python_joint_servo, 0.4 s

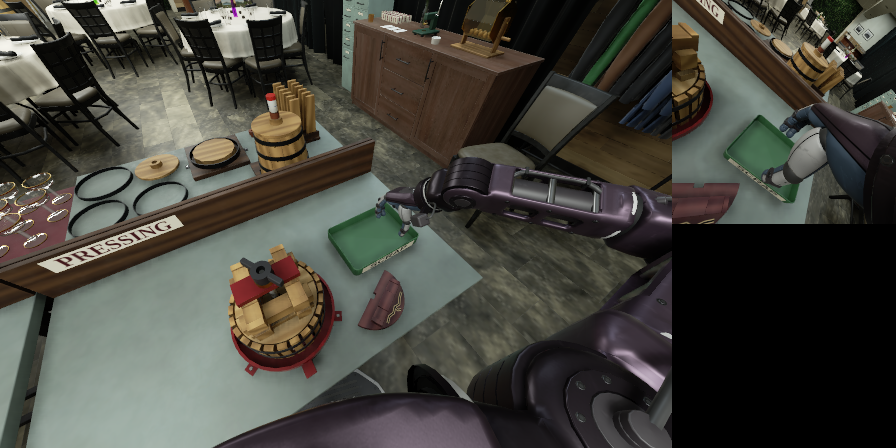R joints 84 82 -90 132 66 -54 39, 410 -227 1038, -3 6 -100, 94 34 -1, 56, tips 12 5 105, 20 74 105, 5 73 105, -8 34 55, -17 33 50. Torso joints 733. Base. Head -14 52. Camera 123 -22 1448, 60 -15 -78, -25 -97 0
arm.servo_j([1.470, 1.424, -1.577, 2.312, 1.156, -0.945, 0.686])
arm.gripper.move(0.056)
arm.move_thumb(0.012, 0.005, 0.105)
arm.move_index(0.020, 0.074, 0.105)
arm.move_middle(0.005, 0.073, 0.105)
arm.move_ring(-0.008, 0.034, 0.055)
arm.move_little(-0.017, 0.033, 0.050)
torso.move(0.733)
base.move(0.000, 0.000, 0.000)
head.move(-0.251, 0.901)

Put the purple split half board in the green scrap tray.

arm.servo_j([1.231, 1.475, -1.725, 2.203, 1.206, -0.549, 0.304])
arm.move_thumb(0.013, 0.005, 0.105)
